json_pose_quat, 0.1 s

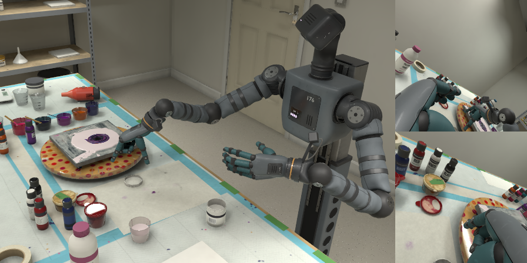R 616 -305 106, 10 2 -99, 83 -55 7, 72, tips 15 -12 123, 15 106 124, 6 43 74, -10 40 66, -21 39 60. L 449 67 280, -8 -100 -6, -99 8 -6, 96, tips 15 12 123, 21 -106 124, 4 -106 125, -13 -107 122, -28 -104 102. Camera 1196 814 873, -54 -70 -46, -80 60 4
{"right": {"position": [0.616, -0.305, 0.106], "rotation": [0.013, 0.880, 0.472, 0.050], "gripper": 0.072, "thumb": [0.015, -0.012, 0.123], "index": [0.015, 0.106, 0.124], "middle": [0.006, 0.043, 0.074], "ring": [-0.010, 0.040, 0.066], "little": [-0.021, 0.039, 0.060]}, "left": {"position": [0.449, 0.067, 0.280], "rotation": [0.488, 0.477, -0.549, 0.482], "gripper": 0.096, "thumb": [0.015, 0.012, 0.123], "index": [0.021, -0.106, 0.124], "middle": [0.004, -0.106, 0.125], "ring": [-0.013, -0.107, 0.122], "little": [-0.028, -0.104, 0.102]}}

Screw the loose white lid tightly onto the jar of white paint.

{"right": {"position": [0.606, -0.316, 0.079], "rotation": [0.003, 0.883, 0.469, 0.011], "gripper": 0.071, "index": [0.016, 0.106, 0.124]}, "left": {"position": [0.449, 0.068, 0.279]}}
